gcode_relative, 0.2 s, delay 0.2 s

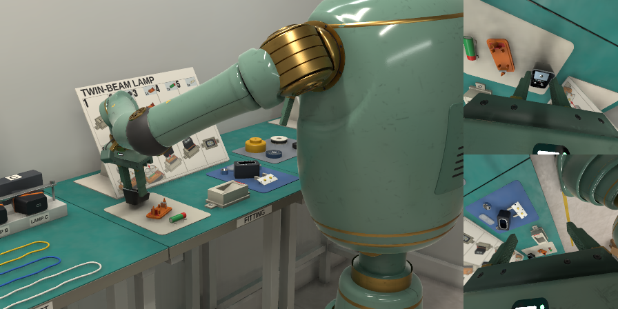R 370 -189 169, 7 35 -93, -99 17 -1, 100. L 578 187 46, 3 -18 -98, 99 14 0, 37. Base. Camera -591 1109 605, 64 -70 -31, -74 -68 0

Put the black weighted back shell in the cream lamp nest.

T2 G91 G1 X-24.4 Y-31.1 Z10.6 A-3.6 B-0.5 C-1.6 S29.1
